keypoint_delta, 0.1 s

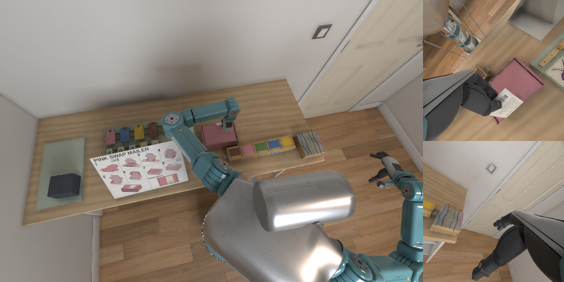R 746 835 253, 5 99 16, 29 -17 94, 96, tips 15 -12 123, 21 106 124, 4 106 125. L 92 977 548, -10 80 59, -13 -60 79, 0, tips 15 -39 124, 21 -50 125, 5 -49 123. Base. Camera 1151, 2 91 41, 100 -2 0

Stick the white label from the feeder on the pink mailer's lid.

Rt500501500i501500500m500500500 L495515500510502500508502499t501491497i500506498m500504498
